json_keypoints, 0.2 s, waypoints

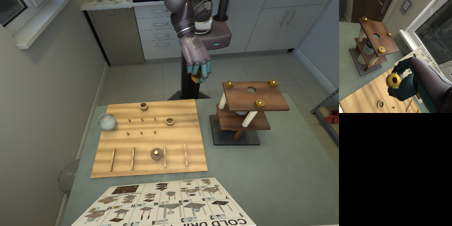R 535 -92 291, 1 -2 -100, 88 47 0, 34, tips 15 21 124, 24 70 125, 6 69 125, -10 43 56, -22 42 51. Base. Camera 957 -191 662, -58 -2 -82, 5 100 -5
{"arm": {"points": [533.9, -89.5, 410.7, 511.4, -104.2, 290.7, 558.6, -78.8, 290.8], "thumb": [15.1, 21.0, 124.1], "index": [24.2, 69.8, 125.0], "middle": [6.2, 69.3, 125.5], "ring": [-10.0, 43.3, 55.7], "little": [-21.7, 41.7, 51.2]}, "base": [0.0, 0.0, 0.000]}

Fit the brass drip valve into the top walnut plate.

{"arm": {"points": [553.9, -28.5, 444.4, 539.0, -42.0, 324.5, 571.1, -18.8, 324.4], "thumb": [16.1, 37.8, 120.7], "index": [22.5, 63.9, 123.8], "middle": [5.9, 60.6, 122.7], "ring": [-10.2, 43.6, 55.5], "little": [-21.1, 41.6, 51.1]}, "base": [-0.1, -0.6, 0.000]}
